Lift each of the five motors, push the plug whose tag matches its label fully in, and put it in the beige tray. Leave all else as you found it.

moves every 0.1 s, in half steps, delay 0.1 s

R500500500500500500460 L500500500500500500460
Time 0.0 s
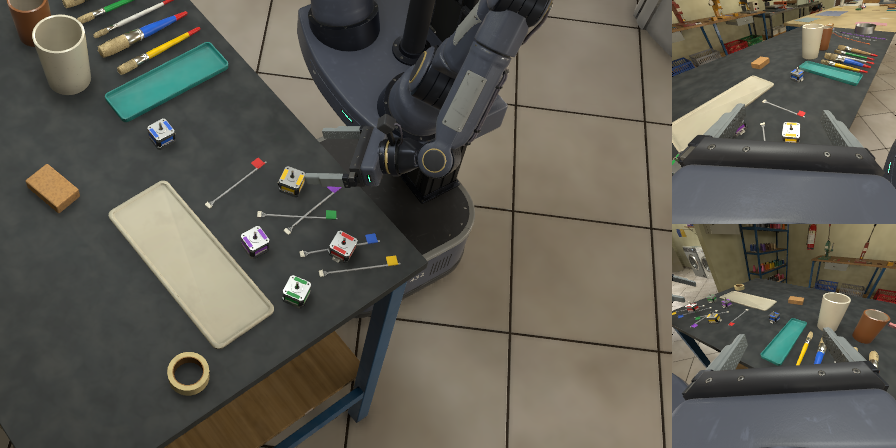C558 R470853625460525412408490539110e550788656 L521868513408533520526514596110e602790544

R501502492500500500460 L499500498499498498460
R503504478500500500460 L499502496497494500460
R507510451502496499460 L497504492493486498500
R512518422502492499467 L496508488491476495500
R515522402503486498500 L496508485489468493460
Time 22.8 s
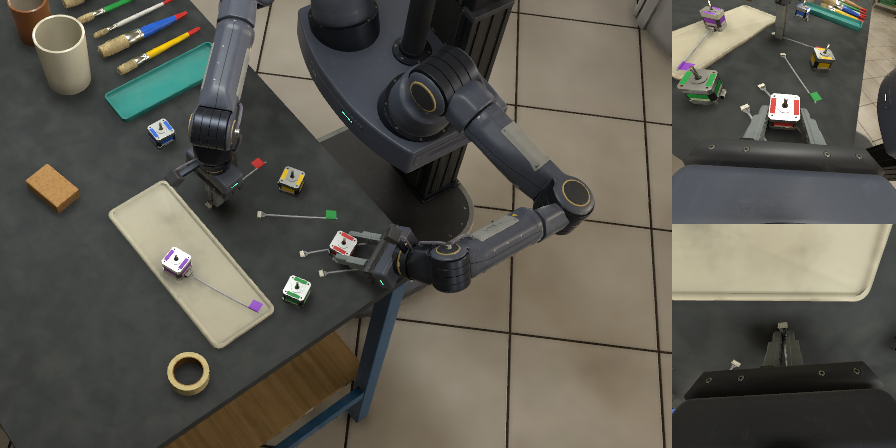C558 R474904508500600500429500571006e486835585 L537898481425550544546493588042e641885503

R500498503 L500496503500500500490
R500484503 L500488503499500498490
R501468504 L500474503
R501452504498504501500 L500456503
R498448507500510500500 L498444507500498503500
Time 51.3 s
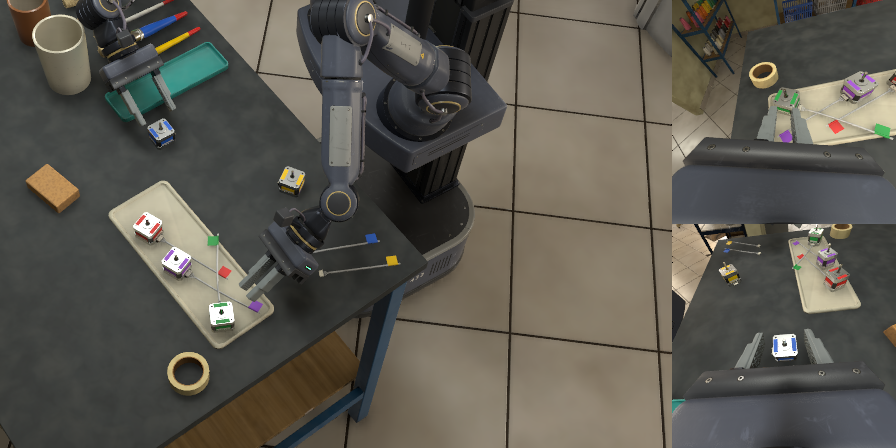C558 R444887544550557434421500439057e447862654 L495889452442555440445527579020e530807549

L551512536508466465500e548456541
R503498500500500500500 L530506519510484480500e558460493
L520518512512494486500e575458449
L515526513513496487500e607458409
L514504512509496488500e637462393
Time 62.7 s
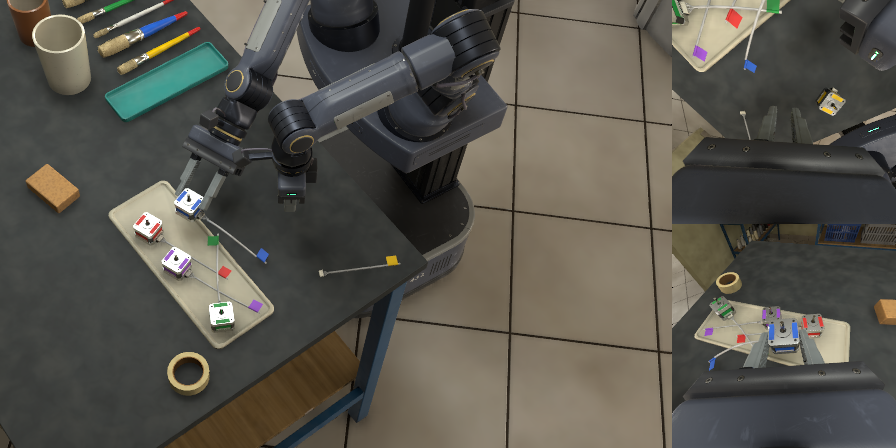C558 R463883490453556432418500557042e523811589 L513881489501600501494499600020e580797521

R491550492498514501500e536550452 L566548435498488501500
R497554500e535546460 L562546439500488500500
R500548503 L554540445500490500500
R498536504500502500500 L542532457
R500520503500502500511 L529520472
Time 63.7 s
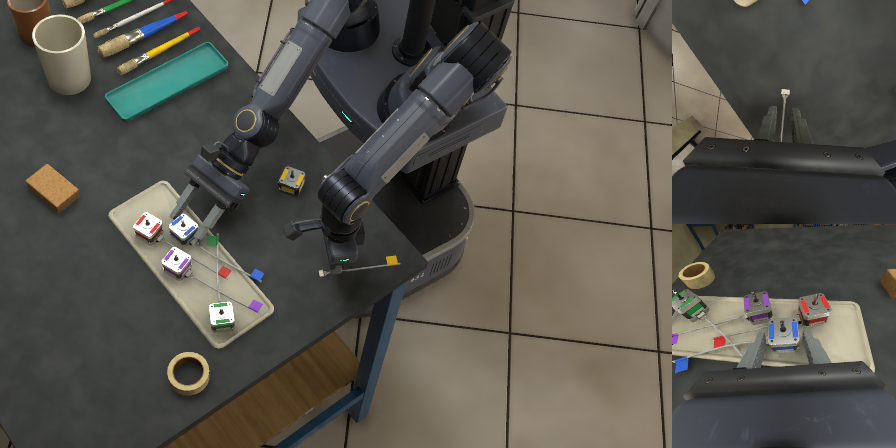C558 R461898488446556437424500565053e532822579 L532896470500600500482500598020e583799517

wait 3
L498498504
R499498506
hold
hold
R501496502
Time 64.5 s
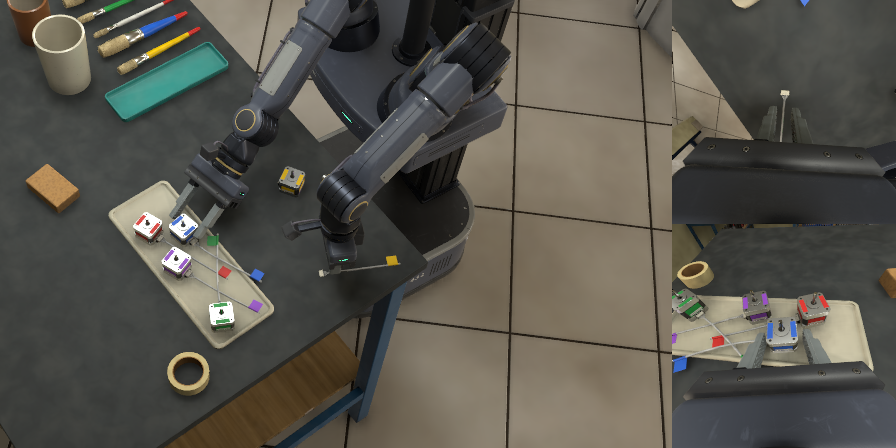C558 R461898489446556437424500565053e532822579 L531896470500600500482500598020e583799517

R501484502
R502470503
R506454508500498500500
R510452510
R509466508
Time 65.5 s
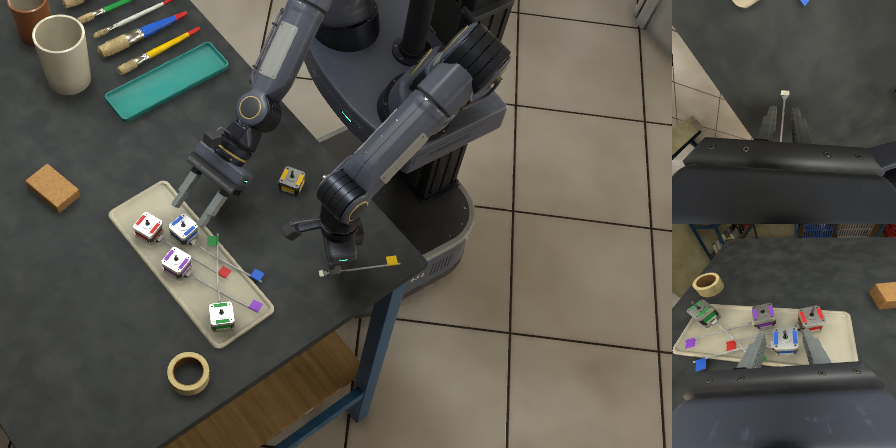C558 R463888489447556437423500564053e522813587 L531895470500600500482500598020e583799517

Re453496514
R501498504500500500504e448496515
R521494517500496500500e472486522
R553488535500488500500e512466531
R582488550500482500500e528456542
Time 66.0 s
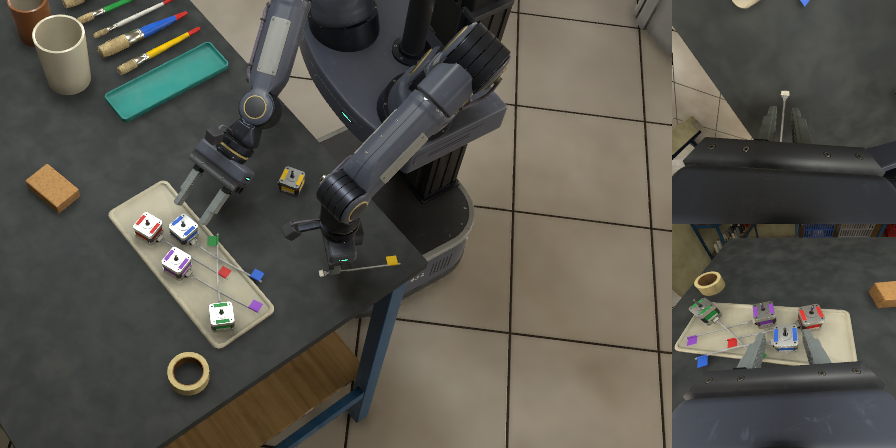C558 R467887492449556435421500562054e515809592 L531896470500600500482500598020e583799517

R594494558500480500500e518454549
R597500562500480500500e504460553
R598500560500478500500e495464552 L500498503
R598502560500478500500e494470551
R597502562500478500500
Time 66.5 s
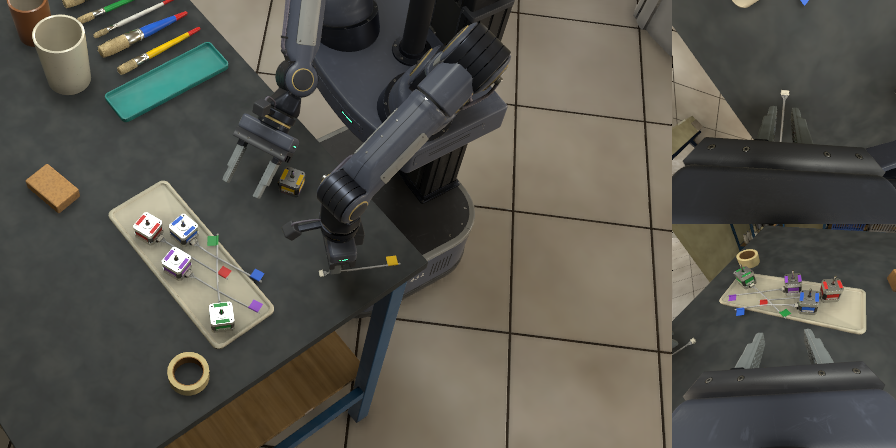C558 R492887507461555426411499546057e517798606 L531895471500600500482500598020e583799517

R591502558502480499500
R581500551502484499500
R562500540500490500500
R539500528500494500500
R520500515
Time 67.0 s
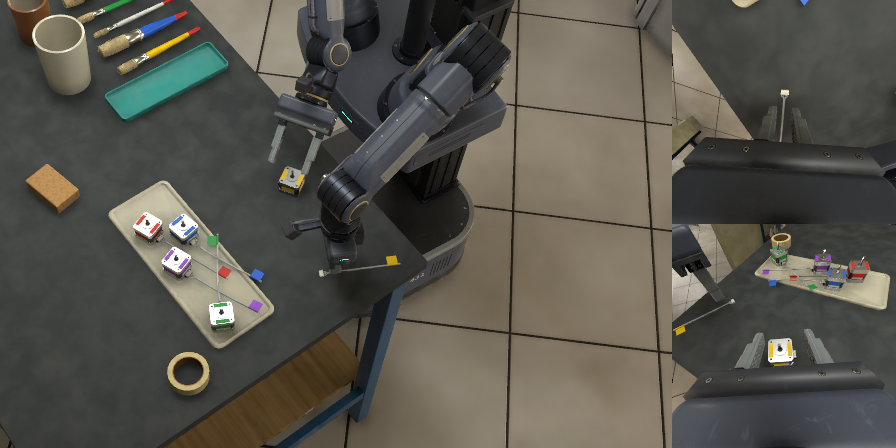C558 R510887518471556422406499534057e517794614 L531895471500600500482500598020e583799517

R508500507
hold
hold
hold
R501512502 L500508503
R503528500500502500500 L500520503
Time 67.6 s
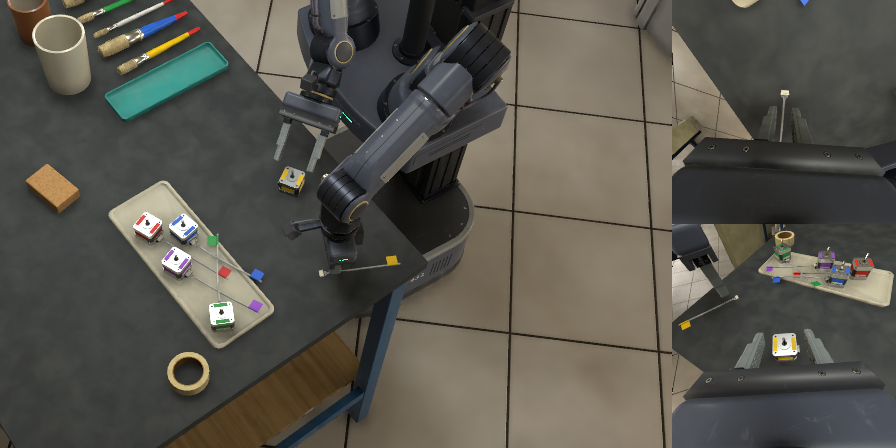C558 R511888519471556422406500534057e517794613 L531896471500600500482500598020e582800517

R503544500 L498532501503498500500
R504548502e491524456 L501534502
R501540504e493520465 L501528502
R501524502499500498460 L501514504498500501480
R501510502499500498460 L500504503
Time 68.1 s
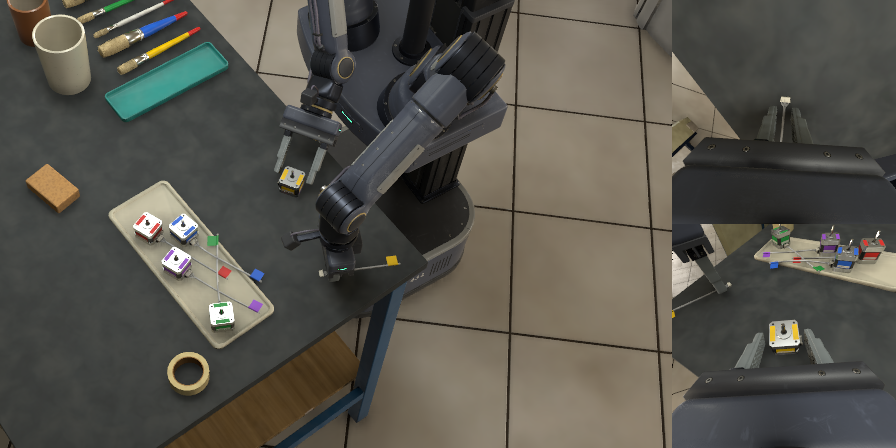C558 R511898519471556422406500535057e515799605 L531903471500600501482499598020e580802514

R500502503500500500460
R500498503500500500460
R500498503500500500460
R501498502498500501490
R501496502498500501490 L500496503
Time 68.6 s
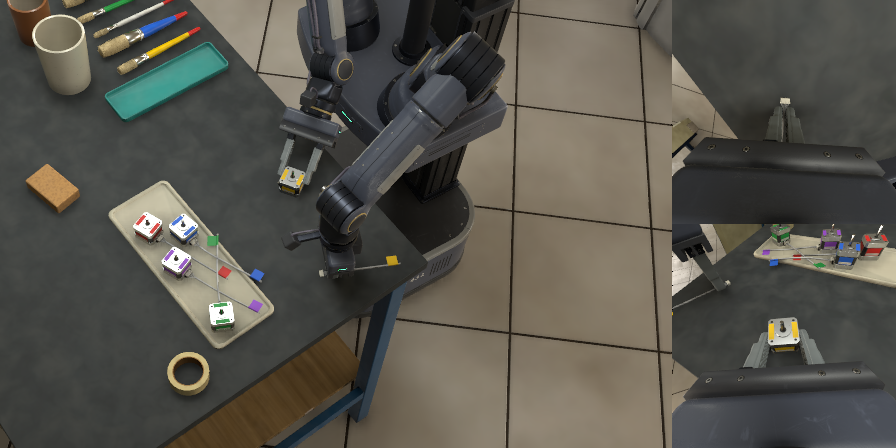C558 R511899519471556422406500535042e515800604 L531904470500600501482499598005e581802514

R501490502500500500490 L500484503
R500482503 L500466503
R500466503 L493448508500498500500
R501454504 L481440512500492500500
R499448508 L463448521499474498500
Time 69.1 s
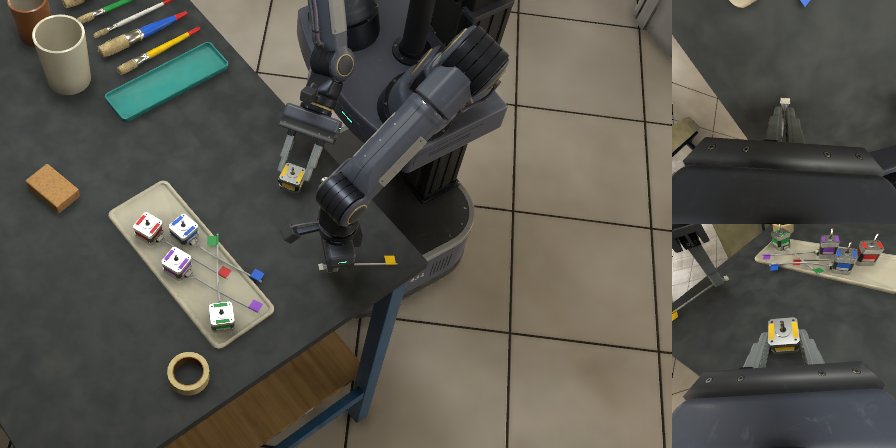C558 R511893519471556422406500535042e517797609 L529895471500600501479499598005e582799517

R494450518 L448464531499456498500
R484454535498498501500 L442478536500446500500
R478456553 L442484533500444500500
R474462564500496500500 L446486532500442500500
R472466565500496500500 L446488532500442500500
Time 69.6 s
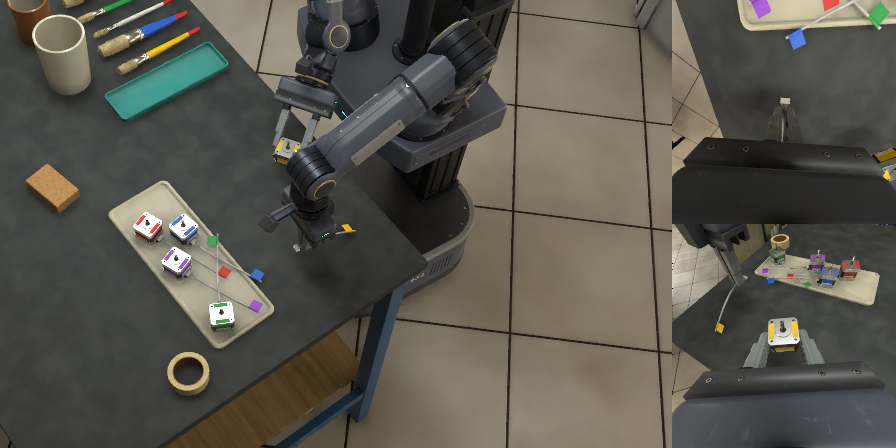C558 R507882528472556422406500533042e515790625 L515889479500600500439500579005e576799518

R470470562500496500500 L446488532500442500500
R470472556 L446490532500442500500
R468472540500498500500 L445488530498442501500e472508497
R466474524 L446488532500442500500e476514489
R464480503500498500500 L448488531500442500500e476516486
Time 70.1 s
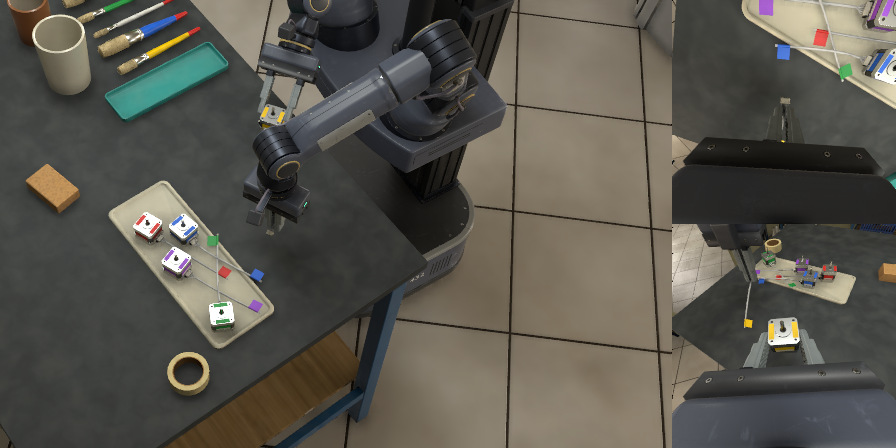C558 R499875540474556421405500531042e512788643 L501886486500600500408500538005e568801518

R465482487498496501500 L448488531500442500500e470514491
R461486467 L446488532500442500500e468514492
R463490453500498500500 L446488532500442500500e465516494
R464494442500498500500 L447488529500442500500e462518494
R468494436 L445488530500442500500e460518498
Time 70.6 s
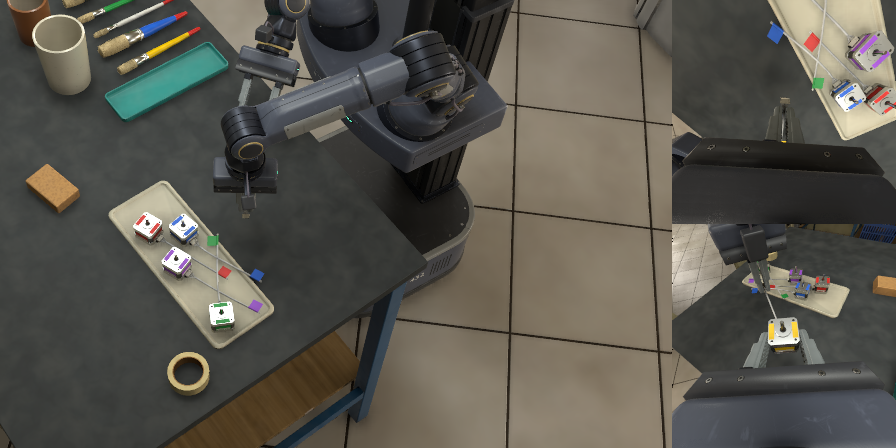C558 R489872531476556421404500529042e509789637 L487883494500600501401500487005e559805516

R472494441 L445488530498442501500e459520496
R479494450 L446488532500440500500e459520499
R486496465 L447486534500440500500e458522498
R490498477 L447488534500442500500e455522505
R493496488 L447488534500442500500e455522510
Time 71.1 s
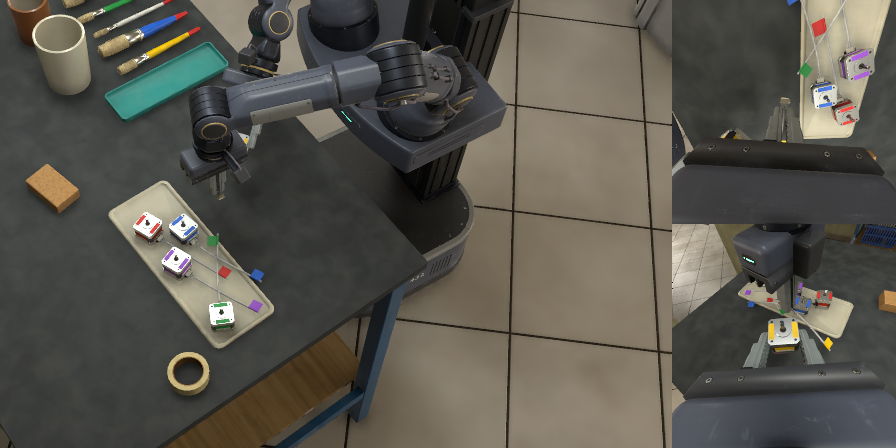C558 R484872519476556421404500528042e508791627 L473880502500600501420501439005e549810516

R496496495 L450488534500442500500e455522510
R499496498 L451488538498442501500e455520515
L454488541498444501500e456514522
L464486548500450500500
R502496503 L479486554500458500500
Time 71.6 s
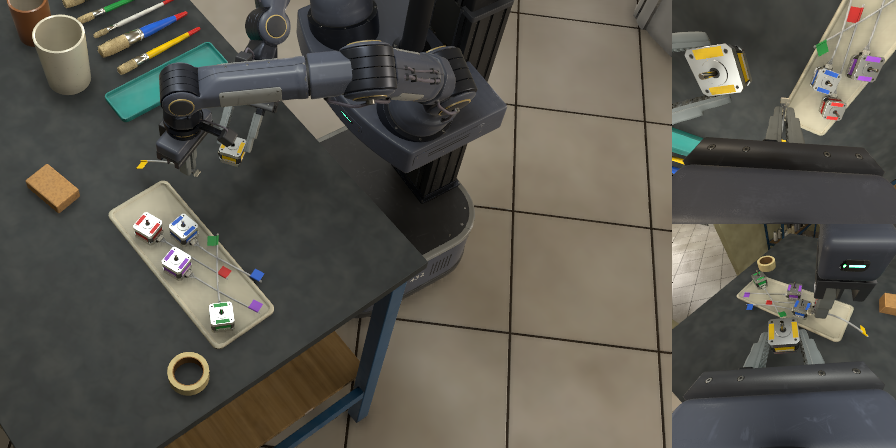C558 R483872517476556421404500528042e508792626 L460877511500600501459501409005e538813520

L506492553500472500500
L527494547500484500500
L533496533
L526498523
L514500512
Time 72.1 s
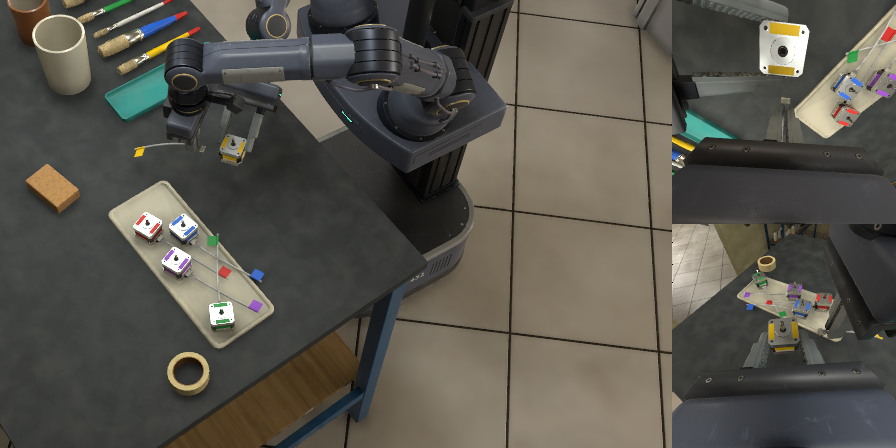C558 R483872518476556421404500528042e508792626 L465876521500600500473500404005e542808524

L505498503
hold
hold
hold
hold
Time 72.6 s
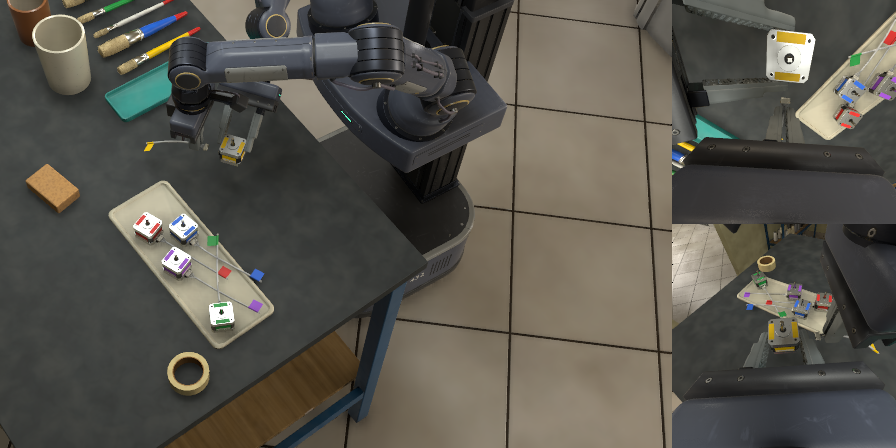C558 R483872518476556421404500528042e508792626 L465876522500600500472501404005e543808524

hold
R503496500
L503498500
hold
hold
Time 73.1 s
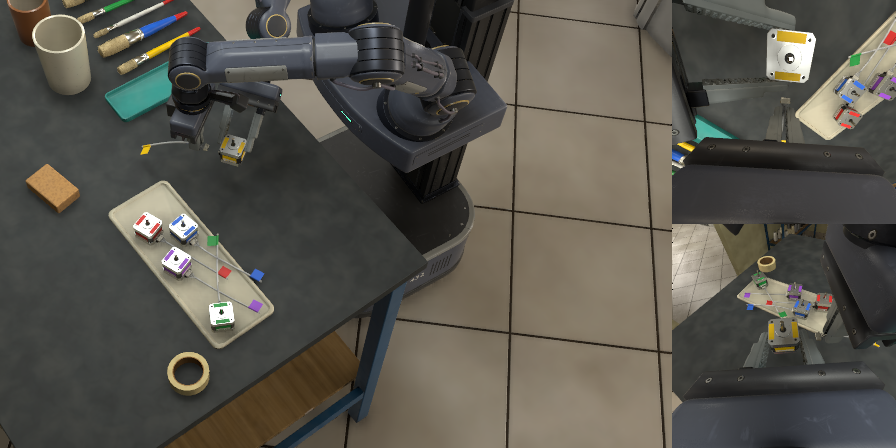C558 R483872517476556421404500528042e509792626 L465876521500600500472500404005e543808523

hold
hold
L502500503
L510498503
L517498502498500501500
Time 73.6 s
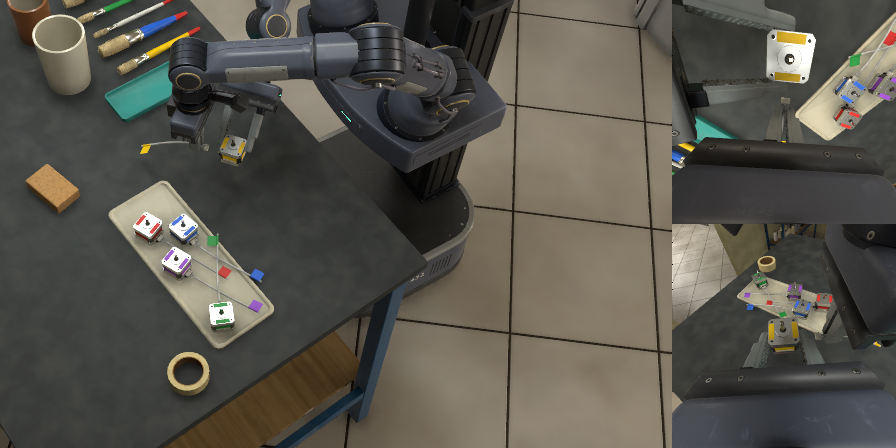C558 R483872517476556421404500528042e509792626 L466877522500600500472500404005e543807523

L520498500
L520498497
L516498498
R501498502 L509498498
L506498501
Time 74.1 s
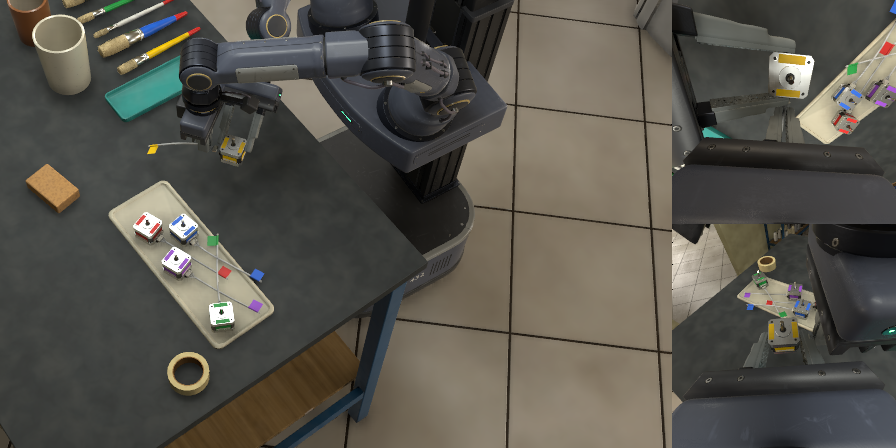C558 R483872517476556421404500528042e508792626 L470876521500600500472500404005e547805523

hold
hold
hold
hold
L500500500501498502500
hold
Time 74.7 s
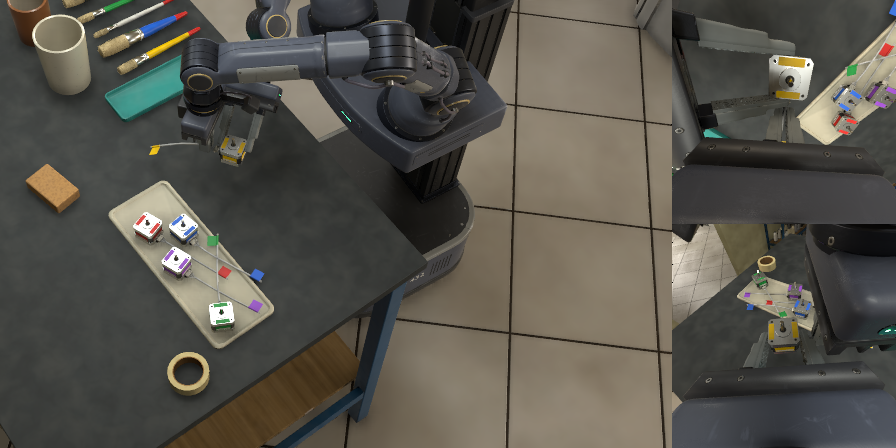C558 R483872517476556421404500528042e508792625 L470876521500600500473500404005e548805523

hold
hold
hold
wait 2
L504498502
L506498501499502498500
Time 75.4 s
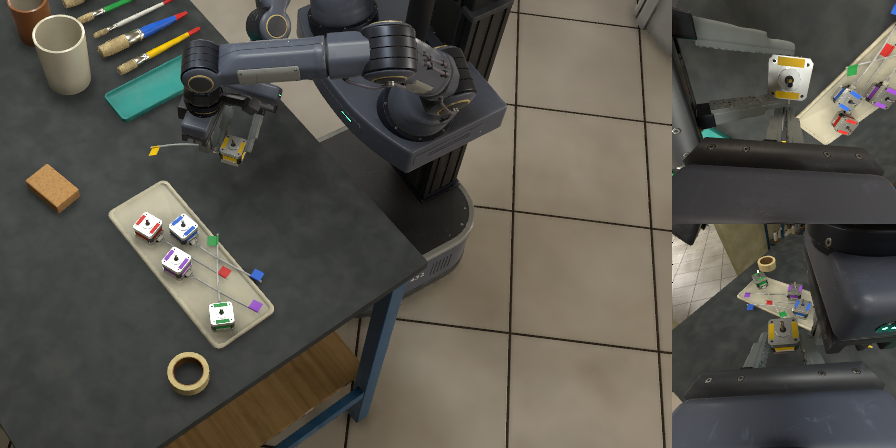C558 R483872517476556421404500528042e508792625 L470876520499600500473500404005e548805523

L510498500
L512498499
L513498497
L515498496499498498500
L516498498
